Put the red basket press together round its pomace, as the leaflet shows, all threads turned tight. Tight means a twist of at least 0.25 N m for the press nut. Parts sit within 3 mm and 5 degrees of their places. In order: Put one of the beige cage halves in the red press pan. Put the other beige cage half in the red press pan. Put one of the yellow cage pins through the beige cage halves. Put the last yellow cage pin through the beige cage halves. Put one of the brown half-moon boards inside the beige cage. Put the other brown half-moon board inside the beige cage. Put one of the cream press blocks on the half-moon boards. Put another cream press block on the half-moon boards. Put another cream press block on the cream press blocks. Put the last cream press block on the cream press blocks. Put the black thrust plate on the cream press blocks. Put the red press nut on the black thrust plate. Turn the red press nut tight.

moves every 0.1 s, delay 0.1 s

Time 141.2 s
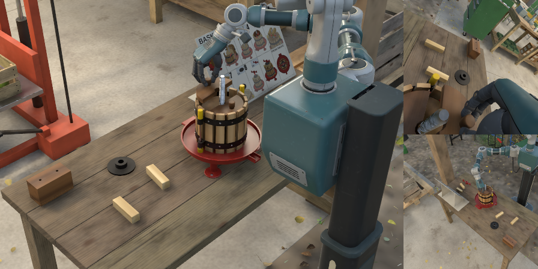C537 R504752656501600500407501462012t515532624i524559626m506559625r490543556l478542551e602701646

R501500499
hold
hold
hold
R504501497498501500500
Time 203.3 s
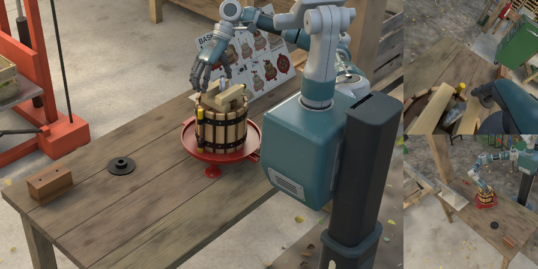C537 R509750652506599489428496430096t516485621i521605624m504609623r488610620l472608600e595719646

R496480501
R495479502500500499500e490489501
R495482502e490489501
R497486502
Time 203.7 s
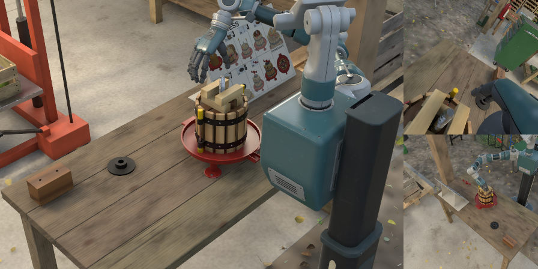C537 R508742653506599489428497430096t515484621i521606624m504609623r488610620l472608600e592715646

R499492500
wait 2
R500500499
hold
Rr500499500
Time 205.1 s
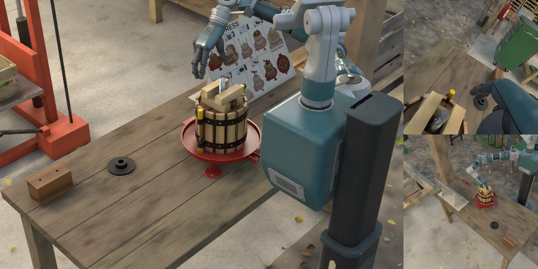C537 R507739654506599489428497430096t515488623i524606624m506606626r490539570l479538563e590713647

R489500497500505501500t500507503i500498501m500498500
R479501495501510501500t500514504i500495502m500495501r500500497l500500497
R470501494501515500500t500505500i500495500m500497499
R464501493502518500500t500504499i500493500m500492499
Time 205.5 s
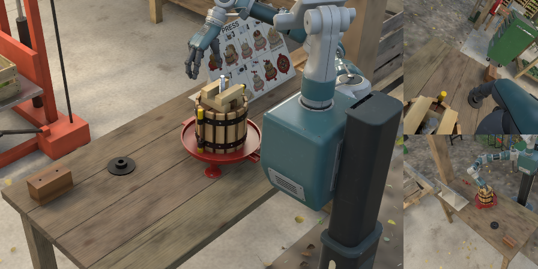C537 R503740653505599488423496436093t515495625i524603625m506604626r490540566l479539560e589713647

R462503493502519501500t500505498i500491499m500490499
R464505492502519501500t500509499i500489500m500488500r500500501
R466508491502519501500t500504500i500497500m500496500e488498499
R467511490502519501500t501512500i500494500m500493500r500501499l500500499e488497499
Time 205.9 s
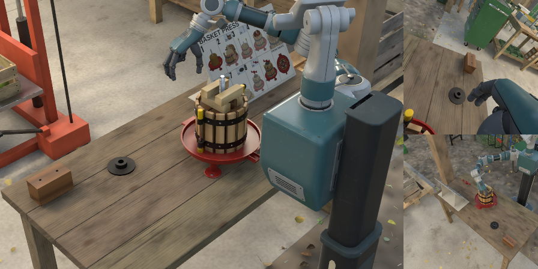C537 R485742651502599489407498463070t515505624i524589625m506590625r490540566l479539559e582713646

R470515490502519501500t500503500i500498500m500498500r500501500l501500500
R472519489502519501500t500504500i500495500m500495500l500500501
R473522488502519501500t500501500i500498500m500499500l500500501
R475525487502519500500t501515499i499492500m500492500r500500498l500500499
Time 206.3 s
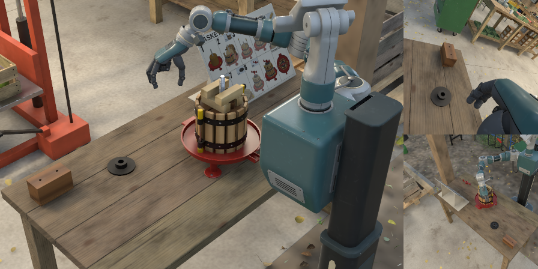C537 R471749647499600492400498491060t515511624i524586625m506586625r490541566l479539560e577713646

R476526487502519500500t499500500i500498500m500498500r500499500l500500499
R476526487502520500500t500504500i500496500m500496500
R476527487501520500500t499493500i500501500m500501500r500500501l500500501
R477526487501519500500i500501500
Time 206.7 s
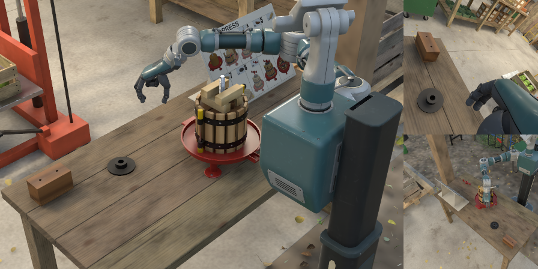C537 R460761643497600495402499520050t515516624i523581625m506582625r490540566l479539559e569715644

R478526488502519499500
R477525488502519499500t500498500
R477526487501519500500
R478526488501520500500
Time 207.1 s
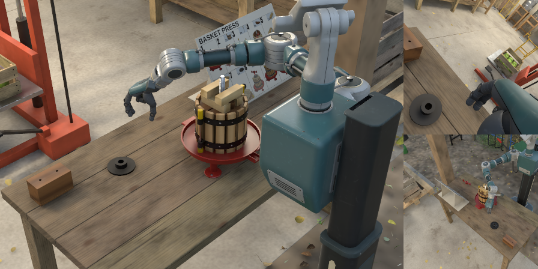C537 R450773638498600497412499547056t515512624i523582625m506583625r490540566l479539560e557718640

R478525488502520499500e464510478
R477525488502519499500e465509475
R477525488501519499500
R478528488501519499500
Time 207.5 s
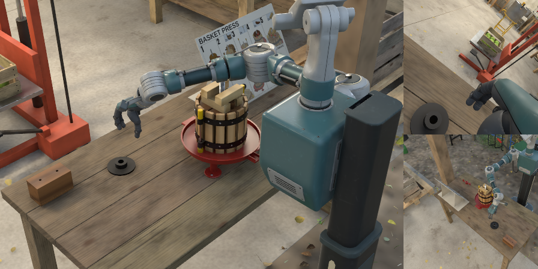C537 R440784633499600499429500571056t515511624i523582625m506583625r490540566l479539560e542723631

R481532490501516499500
R485537491501512500500
R492533495501507500500
R498524497
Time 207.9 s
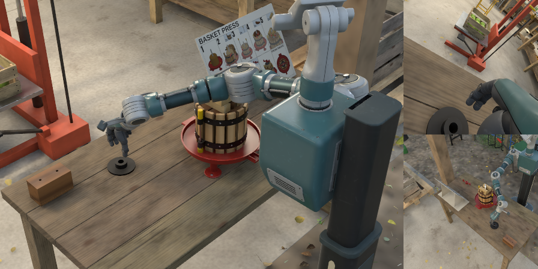C537 R432799630500600500446500584056t515511624i523582625m506583625r490540566l479539560e529731617

R501513499
hold
hold
hold
hold
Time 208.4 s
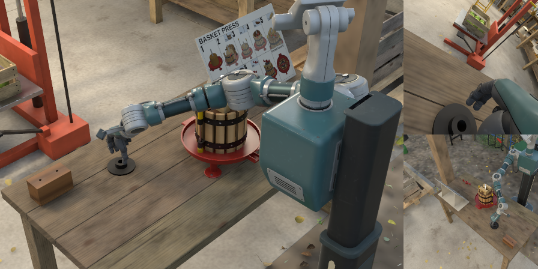C537 R432804630500600500447500585056t515511624i523582625m506583625r490540566l479539560e527735614

R500499500
hold
hold
R501499499
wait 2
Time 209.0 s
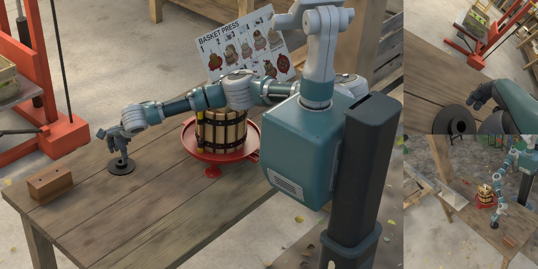C537 R432804630500600500447500585056t515511624i523582625m506583625r490540566l479539560e527735614

R502507500500501500500
R503515501e498505495
R502519500
R500517500500500501500
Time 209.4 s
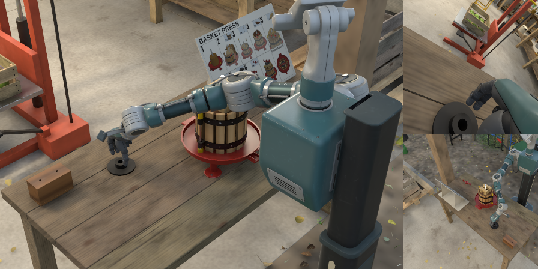C537 R433807630500600500448500585056t515511624i523582625m506583625r490540566l479539560e527736613

R500510499
hold
hold
Rt500503500i500497500m500497500
R501500499t500509500i500492500m500492500
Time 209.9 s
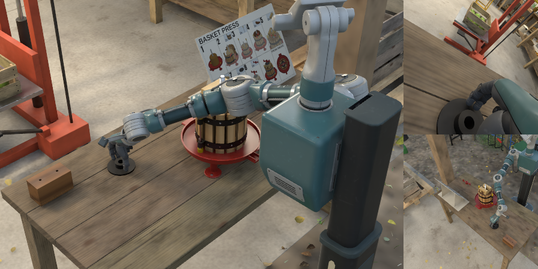C537 R433812631500600500448500585056t515511624i523582625m506583625r490540566l479539560e526738611

Rt500512500i500488500m500488500
Rt500511500i500488500m500488500
Rt500506500i500490500m500489500
Rt501502499i500500499m500501499l500500499
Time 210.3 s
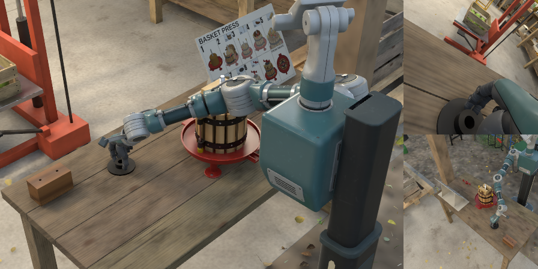C537 R433812631500600500448500585036t515521624i524571626m506571625r490540566l479539560e526739611

Rt501511497i499498498m500499498r500500497l501500497
Rt502519495i499495498m500496497
Rm500494498r500500497l501501497
Rt501518496i499489498m500491498r500500497l501500497
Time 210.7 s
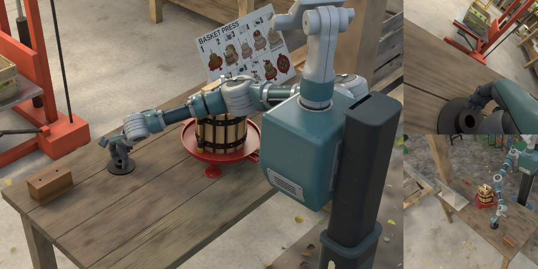C537 R433812631500600500448500585034t515522624i523571625m506571625r490540564l479539558e526739611

Rr500500497l500500498
Rr500500497l500500498
Rr500500497l500500498
R501498499
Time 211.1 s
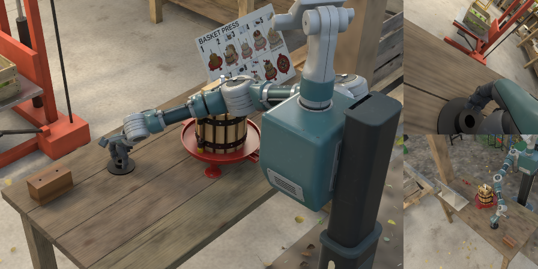C537 R433812631500600500448500585033t515523624i524570625m506571625r491540560l479539555e526739611

R501492499r500501498l500501498
R503486499
R508479500500499500500
R514474502m500491497r499501499l500501499
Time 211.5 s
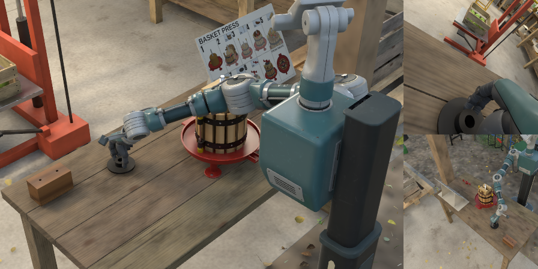C537 R433811631500600500448500585033t515523624i524570625m506571625r491541558l479540552e527737613

R520469504500498500500
R525467505500497500500
R529462506500497500500r500501499l500501499
R531459506500497499500
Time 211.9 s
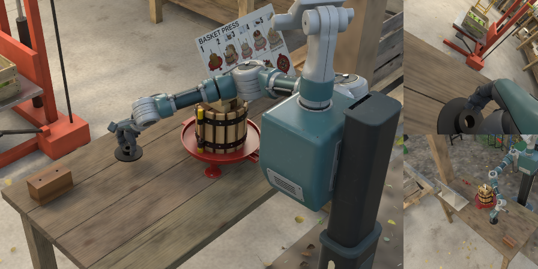C537 R441798632499600500445499583033t515523624i524570625m506571625r490542557l478541551e537732625

R533457505500496499500
R533456505499496500500
R533455506499496500500e532476521
R533455506500496499500
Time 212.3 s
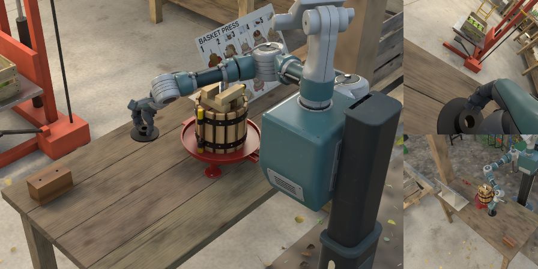C537 R454782635499600500441499581033t515523624i524570625m506571625r490542556l478542551e551724636

R533455505500495499500
R532456504500495499500
R532455504500495500500
R532455504499495500500e533479509
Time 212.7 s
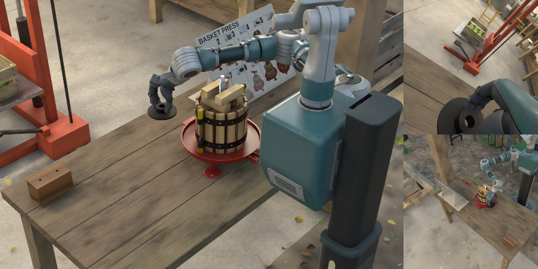C537 R470761638499600500435499576033t515523624i524570625m506571625r490542556l478542551e566714643

R532455504499495499500
R532455504500494499500
R535459505500494500500
R540464507500493500500
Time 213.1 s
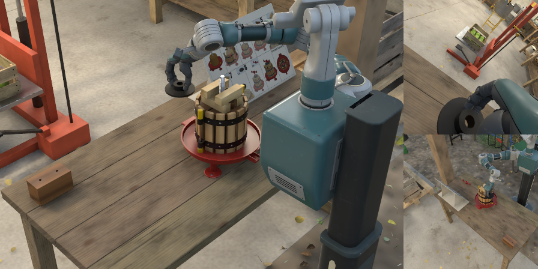C537 R484742640499600500429500571033t515523624i524570625m506571625r490542556l478542551e581706646

R545473510500492500500e549491498
R547481512500492500500
R544489511500493499500
R537496509500494499500
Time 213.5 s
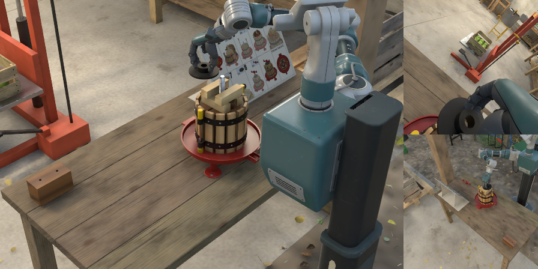C537 R503730644499600500422499562033t515523624i524570625m506571625r490542556l478542551e602702645

R522506505499496500500
R510511502
R503508500
hold
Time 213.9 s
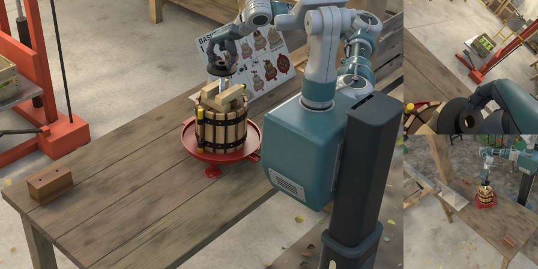C537 R515732647499600499418499557033t515523624i524570625m506571625r490542556l478542551e615705643

R499498498501500499500
R500498498
hold
R500499498
